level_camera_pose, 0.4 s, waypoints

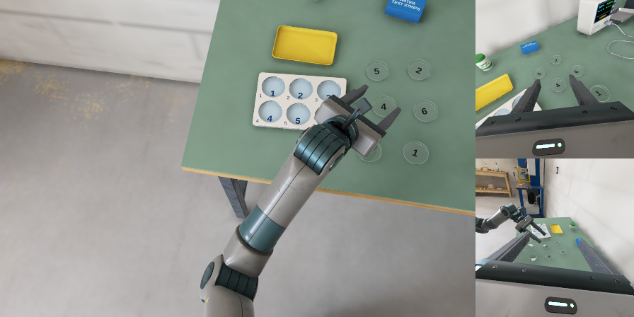R 490 678 369, -81 36 47, 51 2 86, 128. L 216 912 442, 56 56 61, 74 0 -68, 74. Camera 989, -9 94 33, 100 10 0
R622670342419536547551502586128 L554728360556556561574500432074

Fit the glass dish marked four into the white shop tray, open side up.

R623670342419536547551502586128 L559734363556556561574500432074
